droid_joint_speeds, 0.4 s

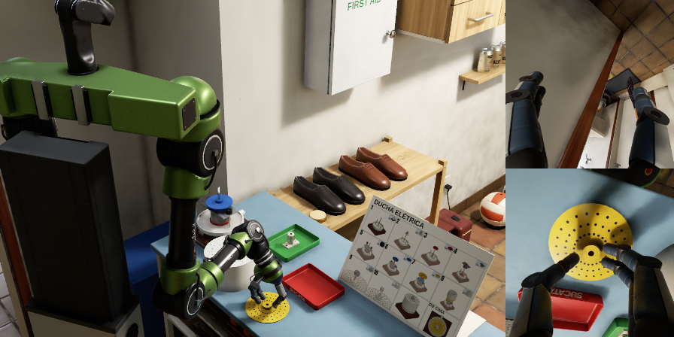R joints 9 -21 111 -39 -91 -89, 311 -326 888, 1 2 -100, 20 98 2, 32, tips 0 -24 145, 12 27 146, -12 24 147. L joints 41 37 76 -30 -114 -46, 532 686 1112, 33 34 -88, -94 6 -33, 126, tips 0 75 145, 12 -74 147, -12 -74 147. Torso joints 771. Base. Camera -994 -765 2129, 82 30 -49, 34 -94 -2

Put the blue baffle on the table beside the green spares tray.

[-0.40, 0.20, 0.36, -0.07, -0.45, -0.28, 0.74, 0.000, 0.000, 0.000, 0.000, -0.009, 0.000, 0.000, 0.000, 0.000, 0.00, 0.00, 0.00, 0.00, 0.00, 0.00, 0.00, 0.000, 0.000, 0.000, 0.000, 0.000, 0.000, 0.000, 0.000, 0.000, 0.000, 0.000, 0.000, 0.000]
